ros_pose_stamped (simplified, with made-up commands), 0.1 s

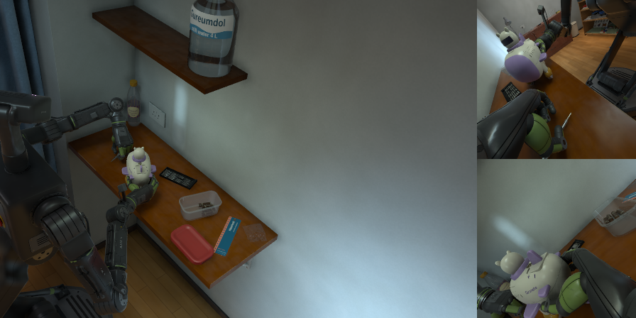R 459 17 80, 45 88 -11, 89 -46 -3, 73, tips 16 3 125, 21 92 126, 4 90 125, -12 85 121, -28 104 102. L 499 248 16, -16 2 -99, 16 99 -1, 13, tips 17 -28 106, 18 -68 108, 6 -44 74, -10 -40 66, -21 -39 59. Base. Camera -286 -1063 1271, 61 49 -62, 71 -69 14
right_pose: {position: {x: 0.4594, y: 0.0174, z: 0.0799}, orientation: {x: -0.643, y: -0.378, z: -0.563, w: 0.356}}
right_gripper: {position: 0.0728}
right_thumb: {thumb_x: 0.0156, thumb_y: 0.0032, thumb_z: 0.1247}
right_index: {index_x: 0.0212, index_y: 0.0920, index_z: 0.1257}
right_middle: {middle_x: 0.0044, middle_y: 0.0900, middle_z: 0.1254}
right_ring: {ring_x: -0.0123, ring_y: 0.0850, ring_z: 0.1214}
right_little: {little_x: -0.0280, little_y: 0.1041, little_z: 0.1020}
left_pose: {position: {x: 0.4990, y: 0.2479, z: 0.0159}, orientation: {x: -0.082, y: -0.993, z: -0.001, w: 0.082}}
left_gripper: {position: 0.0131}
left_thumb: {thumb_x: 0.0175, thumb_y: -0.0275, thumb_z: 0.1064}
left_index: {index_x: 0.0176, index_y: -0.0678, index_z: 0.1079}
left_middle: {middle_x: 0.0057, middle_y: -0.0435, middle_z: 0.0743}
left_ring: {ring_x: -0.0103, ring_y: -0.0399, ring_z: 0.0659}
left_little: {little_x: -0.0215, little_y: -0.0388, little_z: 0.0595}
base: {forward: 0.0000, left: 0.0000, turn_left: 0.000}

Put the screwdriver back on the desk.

right_pose: {position: {x: 0.4596, y: 0.0176, z: 0.0796}, orientation: {x: -0.643, y: -0.378, z: -0.564, w: 0.356}}
right_gripper: {position: 0.0578}
right_thumb: {thumb_x: 0.0181, thumb_y: 0.0571, thumb_z: 0.1117}
right_index: {index_x: 0.0198, index_y: 0.0550, index_z: 0.1208}
right_middle: {middle_x: 0.0053, middle_y: 0.0707, middle_z: 0.1229}
right_little: {little_x: -0.0281, little_y: 0.1048, little_z: 0.1013}
left_pose: {position: {x: 0.4991, y: 0.2481, z: 0.0576}, orientation: {x: -0.082, y: -0.993, z: -0.001, w: 0.082}}
left_gripper: {position: 0.0122}
left_thumb: {thumb_x: 0.0175, thumb_y: -0.0270, thumb_z: 0.1066}
left_index: {index_x: 0.0179, index_y: -0.0661, index_z: 0.1073}
left_middle: {middle_x: 0.0058, middle_y: -0.0435, middle_z: 0.0741}
left_ring: {ring_x: -0.0104, ring_y: -0.0399, ring_z: 0.0660}
left_little: {little_x: -0.0211, little_y: -0.0389, little_z: 0.0595}
base: {forward: 0.0000, left: -0.0002, turn_left: 0.000}
